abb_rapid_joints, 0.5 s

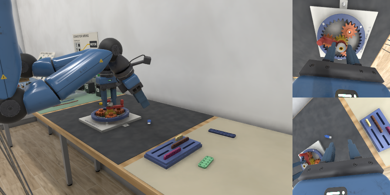R joints 14 -8 126 0 -87 -163, 464 -314 139, 50 -13 -86, -48 -87 -15, 42. L joints -34 28 75 0 -103 109, 510 -74 84, 0 0 -100, -97 25 0, 35. Torso joints 717. Base. Camera -119 -811 360, 75 61 -26, 63 -78 -4
T_ROB_R: MoveAbsJ [14.3,-8.5,126.3,0.0,-86.9,-163.2], vmax, fine, tool0;
T_ROB_R: g_MoveTo 42.2;
T_ROB_L: MoveAbsJ [-34.0,27.6,74.8,0.0,-102.6,109.4], vmax, fine, tool0;
T_ROB_L: g_MoveTo 35.4;
Set_torso [717.4];
Set_base [0.0,0.0,0.0];

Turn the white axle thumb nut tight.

T_ROB_L: MoveAbsJ [-34.1,27.5,75.1,-0.3,-102.6,166.0], vmax, fine, tool0;
Set_base [0.0,0.2,0.0];
